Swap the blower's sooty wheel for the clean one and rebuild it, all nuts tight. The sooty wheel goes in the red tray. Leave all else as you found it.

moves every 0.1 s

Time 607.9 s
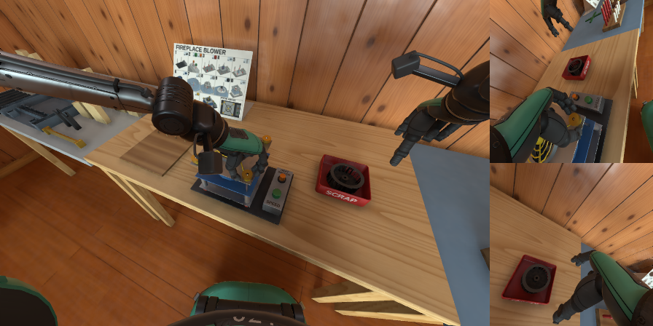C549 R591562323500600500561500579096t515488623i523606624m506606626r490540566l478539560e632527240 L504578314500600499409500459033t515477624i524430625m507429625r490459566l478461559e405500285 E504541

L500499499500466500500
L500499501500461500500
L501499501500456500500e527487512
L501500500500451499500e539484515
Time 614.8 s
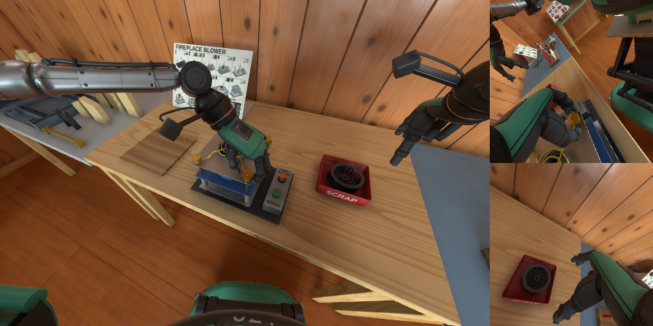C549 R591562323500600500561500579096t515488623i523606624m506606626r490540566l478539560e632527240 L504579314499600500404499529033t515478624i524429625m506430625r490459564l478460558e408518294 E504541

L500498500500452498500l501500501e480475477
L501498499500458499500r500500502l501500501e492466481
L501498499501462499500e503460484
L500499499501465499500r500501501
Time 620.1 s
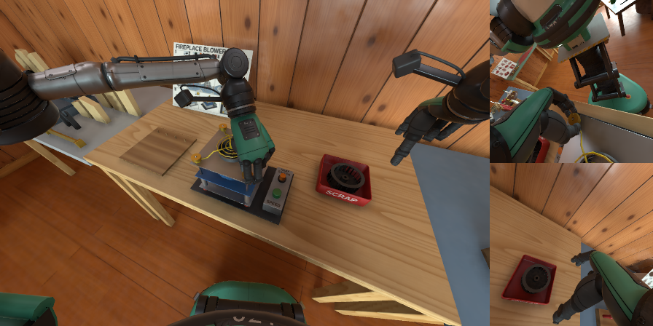C549 R591562323500600500562500579096t515488623i523606624m506606626r490540566l478539560e632527240 L504578314501600501462500592018t516469624i523436625m506436626r490457556l478458551e426523304 E504541

L501500499500555502500e547498511
L501500499500547502500t497484495i500504499
L501500499500527502500
hold
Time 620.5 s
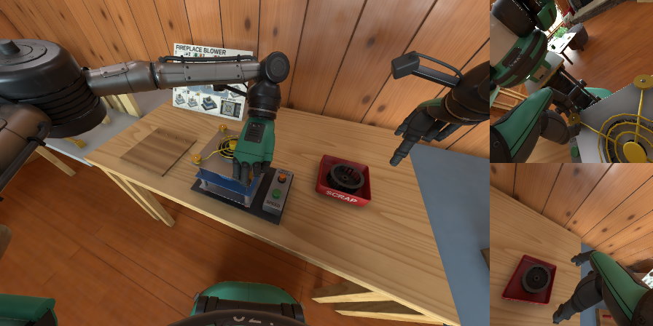C549 R591562323500600500561500579096t515488623i523606624m506606626r490540566l478539560e632527240 L504579314502600500532500595018t516470624i523437624m506437626r490457556l478458551e440523307 E504541

hold
Lt497486496m500509496
Lt499494499i500501500m500504499
L501500498500499501500t501500500i500499500m500499500
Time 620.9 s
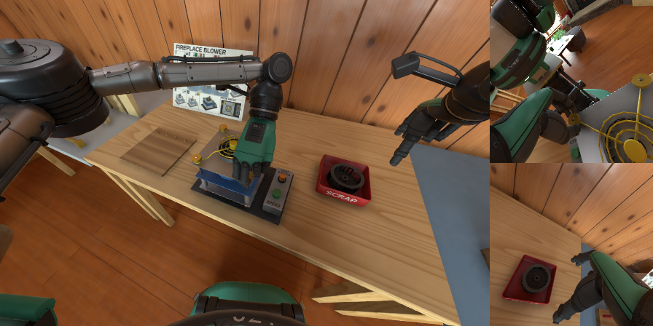C549 R591562323500600500561500579096t515488623i523606624m506606626r490540566l478539560e632527240 L504579314501600500535500594019t515471624i524437624m506437626r490457556l478458551e441523307 E504541

L500500499500497500500t500501500
L500500499500491500500t500501500i500498500m500498500
L500500499500482500500t499501500i500497500m500498500e488497498
L500500500500466500500t499504499i500495500m500495500
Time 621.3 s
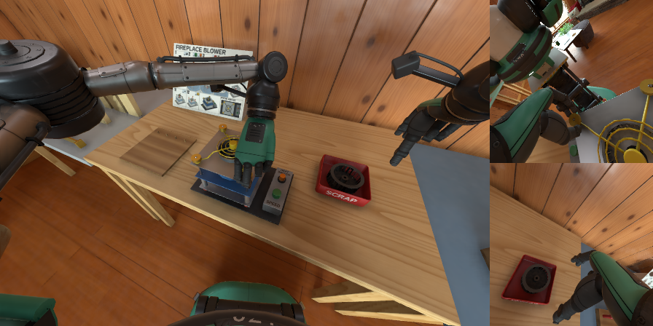C549 R591562323500600500561500579096t515488623i523606624m506606626r490540566l478539560e632527240 L505579314500600500525500597023t516473625i524435625m506435626r490457556l478458551e438523307 E504541

L499499500500452500500t499505500i500495501m500494500r500500503l500501501e463500492
L498499500500446499500i500497501r500501504l501502505
L498499501500445499500t500502500r500504505l500502504e453497483
L499499500499445498500r500502506l501501506
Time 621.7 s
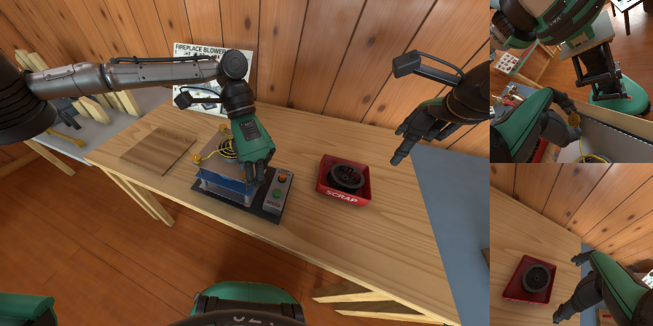C549 R591562323500600500561500579096t515488623i523606624m506606626r490540566l478539560e632527240 L504579314499600500448499585033t515478625i524430625m506429626r490458560l478460554e421522302 E504541

L500499500500444498500r499500504e457491476
L500499500500444499500r500499503l501500504
L499498500500446499500i500499500r500500502l500500502e469479474
Re500501500 L500498500500452498500
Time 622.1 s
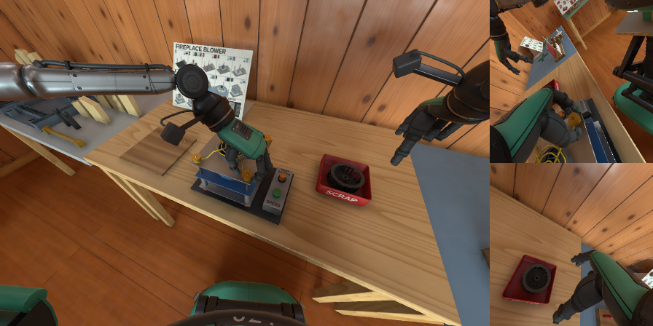C549 R591562323500600500561500579096t515488623i523606624m506606626r490540566l478539560e632527240 L504579314499600500402499520033t515478624i524430626m506429626r490459565l479461559e405516291 E504541

L501498499501458498500r500501501e491467481
L500500499500462499500
L500497500500465499500
L500500499500466500500e505482496
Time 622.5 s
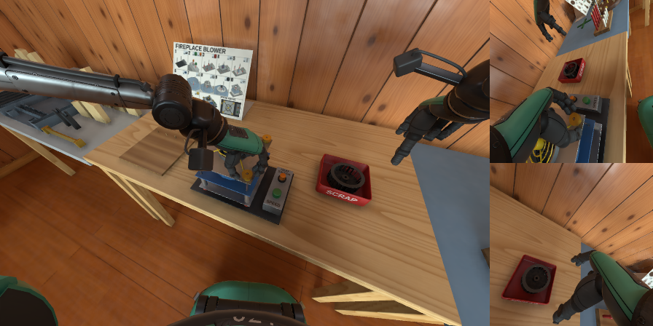C549 R591562323500600500561500579096t515488623i523606624m506606626r490540566l478539560e632527240 L504578314500600499407500462034t515478624i524429626m506429626r490460566l478461559e404503285 E504541

L500500499500466500500
L500500500500462500500
L501500500500457500500
L501499500500453499500e534487515
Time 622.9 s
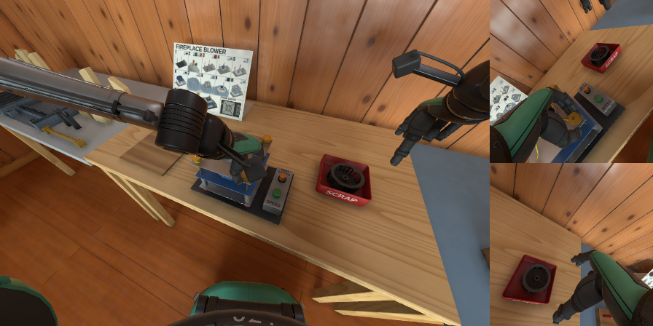C549 R591562323500600500561500579096t515488623i523606624m506606626r490540566l478539560e632527240 L504579314500600499442499418034t515478624i524429626m506429626r490460566l478461559e410499288 E504541

L501499500500448499500
L501500500500445500500e556485519
L501500499499444501500
L501500499499444501500e556496514
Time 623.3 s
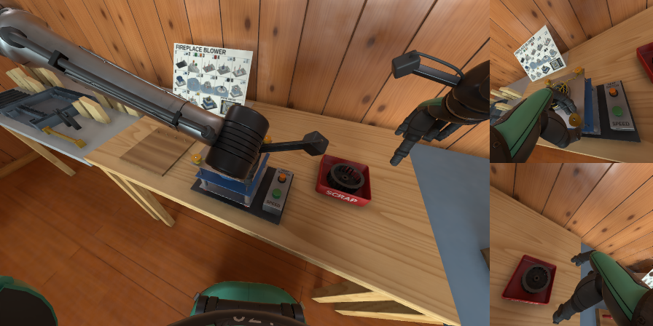C549 R591562323500600500561500579096t515488623i523606624m506606626r490540566l478539560e632527240 L504578315501600500518500402034t515478624i524429626m506429626r490460566l478461559e431494295 E504541

L500501499499444500500
L500501499499444500500e542507509
L500500499498444501500
L500500498498455501500
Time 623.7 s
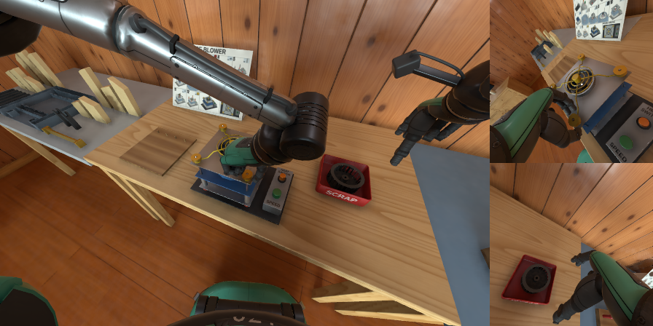C549 R591562323500600500562500579096t515488623i523606624m506606626r490540566l478539560e632527240 L504578315501600501585500447034t515478624i524429626m506429626r490460566l478461559e448496299 E504541

L500500498499477501500
L500500499499493500500
hold
hold
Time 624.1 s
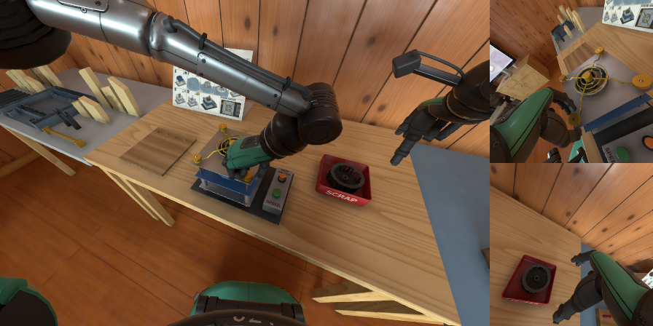C549 R591562323500600500561500579096t515488623i523606624m506606626r490540566l478539560e632527240 L504578314500600500594500465034t515478624i524429626m506429626r490460566l478461559e451498300 E504541

Lt500495500i500506500m500506500
hold
L500500500500501500500i500506500m500506500
Lt500496500i500506499m500506499
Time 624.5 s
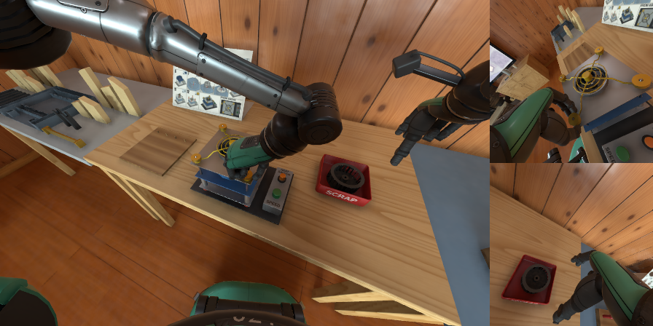C549 R591562323500600500561500579096t515488623i523606624m506606626r490540566l478539560e632527240 L504578314500600500594500465024t515473624i524435626m506434626r490460566l478461559e451498300 E504541

L499499499500501500500i500506500m500506500
L500499499500503500500t500499500i500501500m500501500
L500500499500509500500t500494498i499502499m500503498
L500500499500518500500t500487497i499505498m500505497r500500497l500500498e493494497
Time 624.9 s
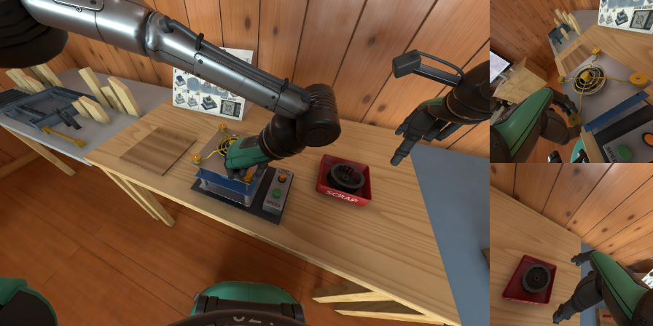C549 R591562323500600500561500579096t515488623i523606624m506606626r490540566l478539560e632527240 L504578314500600500591499459021t516472624i524436626m506436626r490460566l478461559e450498300 E504541

L500499500501534501500t501483495i498509497m500508496l501500497
L500499500501547501500t500484495r500500497e474489493
L500499500500553500500t500484495i499509497m499509496r500500497l501499498
L500499500500555500500m499509497r500500497l500500498e454496490
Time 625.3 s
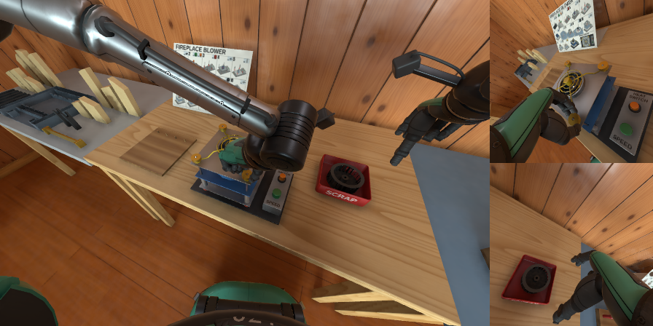C549 R591562323500600500561500579096t515488623i523606624m506606626r490540566l478539560e632527240 L504579314500600499549499413018t516470624i524437625m506437625r490460562l479460556e440494297 E504541

L499499500501555500500r500500497l500500498
L499499500501555500500r500500497l500500498e444506484
L499499500501555500500
L499499500501554500500r500499498l500499498
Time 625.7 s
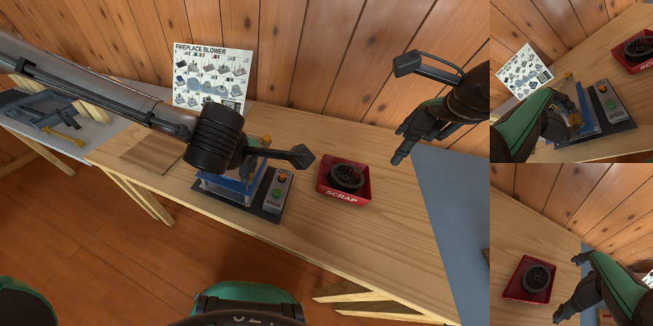C549 R591562323500600500561500579096t515488623i523606624m506606626r490540566l478539560e632527240 L504579314500600500479500402018t516471624i524438625m506437625r490460559l479460554e417497291 E504541

L499499500500548500500e463512482
L499499500500542500500e478501484
L499499500500538500500r499499499l500499498
L499499501500535500500
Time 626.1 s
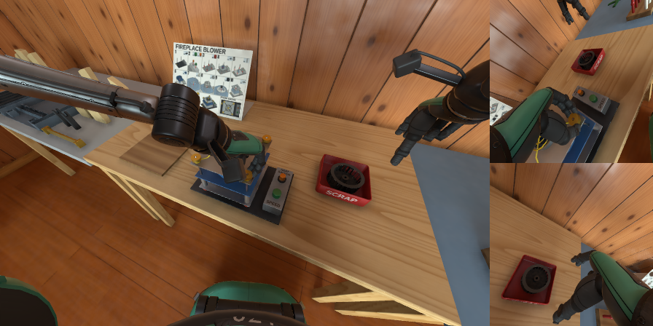C549 R591562323500600500561500579096t515488623i523606624m506606626r490540566l478539560e632527240 L504579314499600500417499444018t516470624i524437625m506437626r490459557l478459552e406500285 E504541

L500499501500534499500e487527504
L500499501499534499500t499485495r500499499
L499499502499537500500
L500500501500541501500
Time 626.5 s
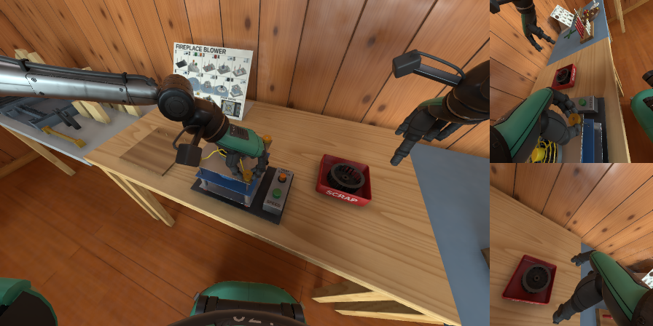C549 R591562323500600500561500579096t515488623i523606624m506606626r490540566l478539560e632527240 L505579314500600500400500494018t516470624i524437625m506437626r490458556l478458551e403511288 E504541

L500500501500544501500
L500500501499549501500e525519523
L500500501499554501500
L500500501499556501500e541511525
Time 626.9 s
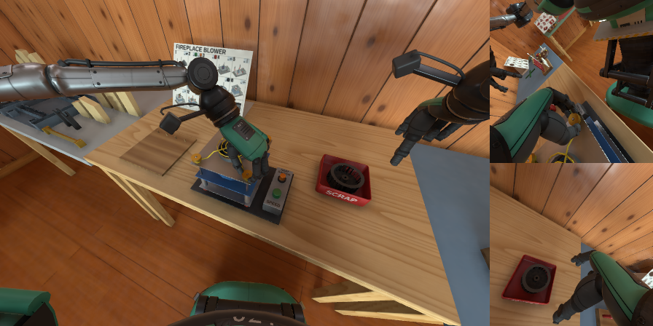C549 R591562323500600500561500579096t515488623i523606624m506606626r490540566l478539560e632527240 L504579314500600501421499562018t516470624i524437625m506437626r490458556l478458551e412521297 E504541

L500500500499555501500
L501500500500555501500e548503519
L501500500500556501500
L501500500500556502500e547499511
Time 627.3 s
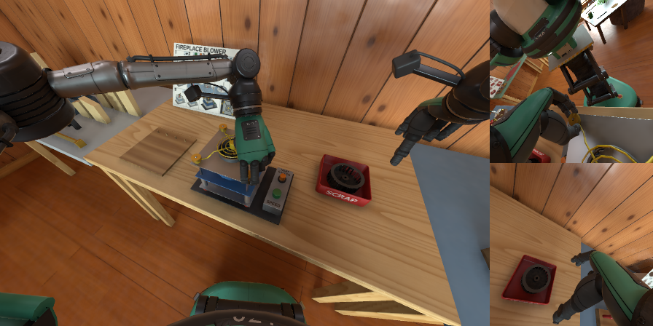C549 R591562323500600500561500579096t515488623i523606624m506606626r490540566l478539560e632527240 L504579314502600500492500600018t516470624i524438625m506437626r490458556l478458551e431523305 E504541

L501500500501547502500
L501500499501526502500
L500500499
hold
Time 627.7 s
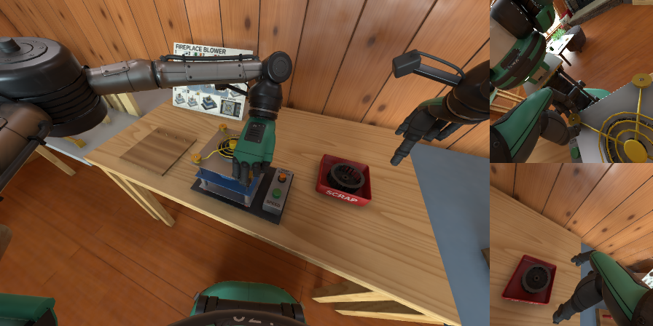C549 R591562323500600500561500579096t515488623i523606624m506606626r490540566l478539560e632527240 L504578314501600500535500594018t516471624i524438625m506437625r490458556l478458551e440523307 E504541

L500500500500500501500
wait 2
Lt499490498i499505499m500506498r500499500
Lt500498500i500501500m500501500r500499500
L501500500500499500500t500501500i500499500m500499500r500501500
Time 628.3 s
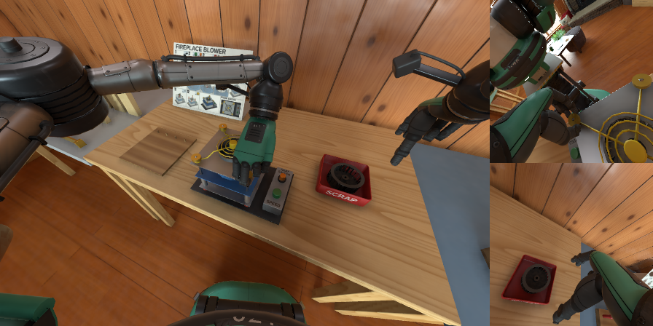C549 R591562323500600500561500579096t515488623i523606624m506606626r490540566l478539560e632527240 L504578314500600500535500594019t515472624i524438625m506437626r490457556l478458551e441523307 E504541

L501500500500497500500t500501500i500498500m500498500r500501500
L500500500500491500500t500502500i500498500m500498500
L500500500500482500500t500502500i500498500m500498500e488498498
L499500500500466500500t500505500i500494500m500494500r500501502l500501502
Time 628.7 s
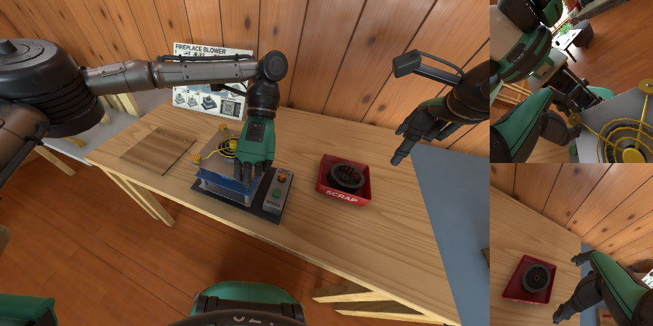C549 R591562323500600500561500579096t515488623i523606624m506606626r490540566l478539560e632527240 L505579314500600500521500598024t516474624i525435625m506434626r490458556l478458551e438522307 E504541

L499499500500452499500t500503500r500501504l500501503e463499492
L499499500500446499500i499496500l501502506
L499499500500445499500r500501506l500500504e453497483
L499499500499445498500t499501500m501500499l500500502
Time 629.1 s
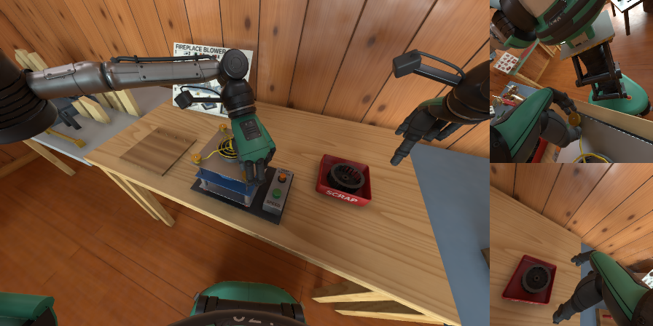C549 R591562323500600500561500579096t515488623i523606624m506606626r490540566l478539560e632527240 L505579314499600501448499585032t516477624i524430625m506429626r490460561l478460556e421522302 E504541

L499499500500445498500r500500504l500500502e455490475
L499499500500444499500r500500502
L500499499500445498500r500500502e469479474
Re500500500 L500499499500452498500l500500502
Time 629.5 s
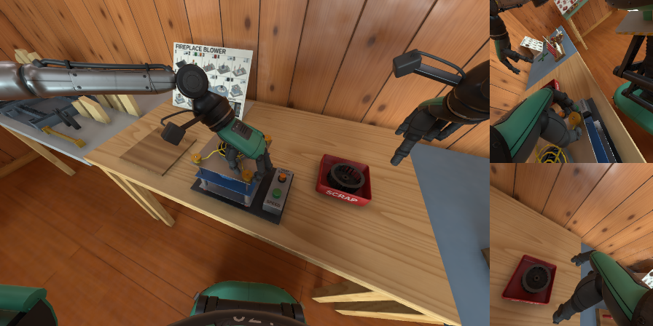C549 R591562323500600500561500579096t515488623i523606624m506606626r490540566l478539560e632527240 L504579314499600500402499519033t515477624i524430625m507429625r490460565l478460558e405516291 E504541

L500498499500459498500e493468482
L500500499500462499500
L500498500500464499500l501501501e504471489
L500500498500466500500e505484496
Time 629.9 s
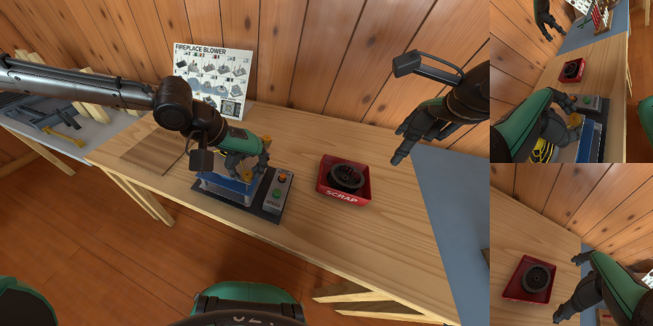C549 R591562323500600500561500579096t515488623i523606624m506606626r490540566l478539560e632527240 L504579314500600499407500462033t515477624i524430625m507429625r490460566l478460559e404503285 E504541

L500500499500466500500
L500499500500462500500
L501499500500457500500
L502499500500453500500e535486516
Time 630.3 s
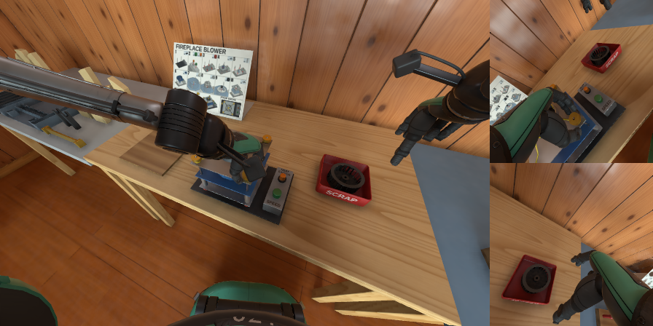C549 R591562323500600500561500579096t515488623i523606624m506606626r490540566l478539560e632527240 L504578314500600499436500424033t515477624i524430625m507429625r490460566l479461560e410499288 E504541

L502500500500448500500
L501500500500445500500e556485518
L500500499500445500500
L500500499499444500500e554496513
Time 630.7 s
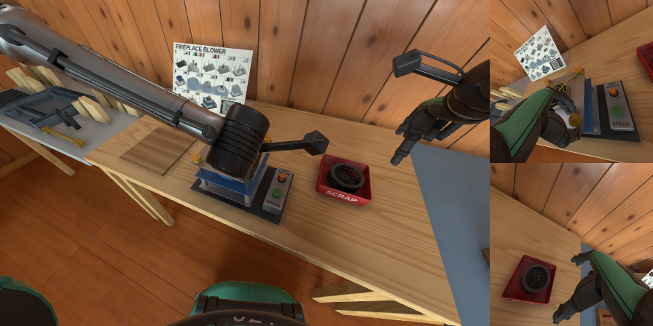C549 R591562323500600500562500579096t515488623i523606624m506606626r490540566l478539560e632527240 L504578315501600500517500401033t515477624i524430625m507429625r490460566l479461560e431493295 E504541

L500501499499444500500
L500500499499444501500
L500501498498444501500e536510508
L501500498498455500500
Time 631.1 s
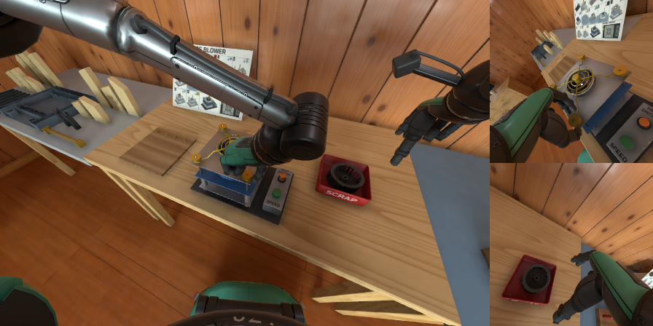C549 R591562323500600500562500579096t515488623i523606624m506606626r490540566l478539560e632527240 L504579315501600501584500446033t515477624i524430625m507429625r490460566l479461560e449496299 E504541

L501500498499476500500
hold
L499500499
hold
